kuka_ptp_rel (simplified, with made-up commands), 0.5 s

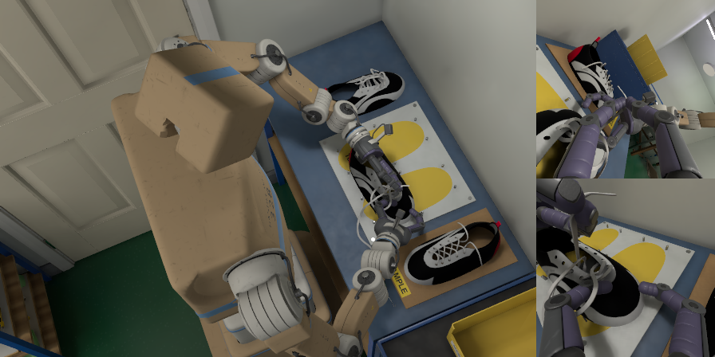R joints 13 19 -51 78 -5 -10 121, 434 -41 44, 63 62 -47, 65 -75 -12, 34, tips 0 -26 130, 0 25 131. L joints 47 18 -106 54 28 40 -146, 418 -19 140, 19 -98 -7, -48 -15 87, 0, tips 0 6 147, 0 -5 147. Torso joints 620. Base. Camera 51 -580 1660, 5 43 -90, 92 -37 -12

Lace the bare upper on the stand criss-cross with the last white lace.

R: PTP_REL {A1 0.22, A2 -0.10, A3 0.05, A4 -0.39, A5 -0.20, A6 0.16, A7 0.13}
R: GRIP(35.3)
L: PTP_REL {A1 -4.84, A2 -6.25, A3 8.02, A4 -12.43, A5 3.50, A6 12.84, A7 -1.02}
L: SET_thumb({thumb_x 0.0, thumb_y -1.6, thumb_z -1.1})
L: SET_index({index_x 0.0, index_y 3.1, index_z -2.1})
SET_base({forward -0.2, left 0.1, turn_left 0.04})
